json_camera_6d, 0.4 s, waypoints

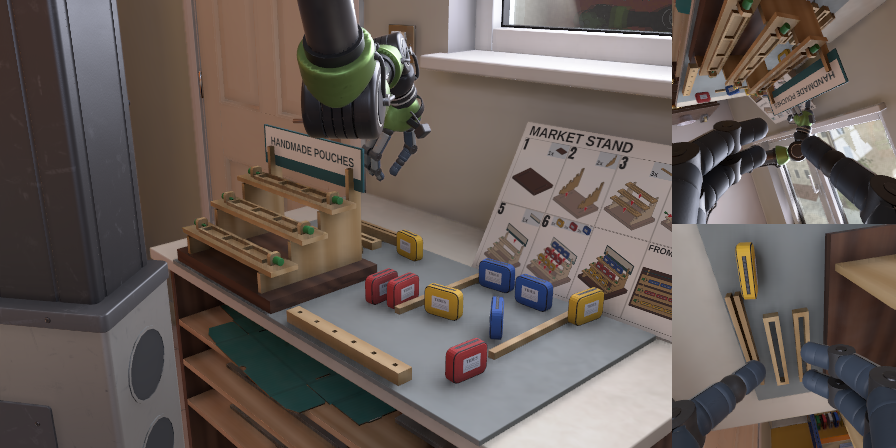R 96 -105 1427, -20 86 48, -80 14 -59, 26, tips 0 -22 145, 12 21 146, -12 21 147. L -419 -221 1415, 93 37 2, 25 -68 69, 25, tips 0 22 146, 12 -20 147, -12 -20 147. Base. Camera 1419, -3 -94 -33
{"right": {"position": [0.096, -0.105, 1.427], "rotation": [0.571, 0.497, -0.653, -0.797, 0.143, -0.587], "gripper": 0.026, "thumb": [0.000, -0.022, 0.145], "index": [0.012, 0.021, 0.146], "middle": [-0.012, 0.021, 0.147]}, "left": {"position": [-0.419, -0.221, 1.415], "rotation": [-0.268, 0.636, 0.723, 0.254, -0.678, 0.690], "gripper": 0.025, "thumb": [0.000, 0.022, 0.146], "index": [0.012, -0.020, 0.147], "middle": [-0.012, -0.020, 0.147]}, "base": [0.000, 0.000, 0.000]}

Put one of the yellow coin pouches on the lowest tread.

{"right": {"position": [0.150, -0.006, 1.439], "rotation": [0.547, 0.453, -0.704, -0.833, 0.204, -0.515], "gripper": 0.026, "thumb": [0.000, -0.022, 0.145], "index": [0.012, 0.021, 0.146], "middle": [-0.012, 0.021, 0.147]}, "left": {"position": [-0.419, -0.221, 1.415], "rotation": [-0.267, 0.637, 0.723, 0.254, -0.677, 0.690], "gripper": 0.025, "thumb": [0.000, 0.022, 0.146], "index": [0.012, -0.020, 0.147], "middle": [-0.012, -0.020, 0.147]}, "base": [0.000, 0.000, 0.000]}
